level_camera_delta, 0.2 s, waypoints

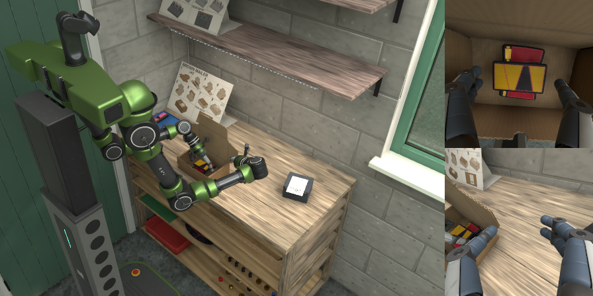R 111 1247 1479, 15 53 84, 98 0 -17, 72, tips 0 -46 146, 12 44 147, -12 44 147. L -102 1369 1586, 16 97 16, 72 0 -69, 122, tips 0 70 146, 12 -69 147, -12 -69 147. Camera 2274, 0 62 78, 100 0 0

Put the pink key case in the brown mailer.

R500500500t500500500m500500500 L499488499500500500501t500500500i500500500m500500500
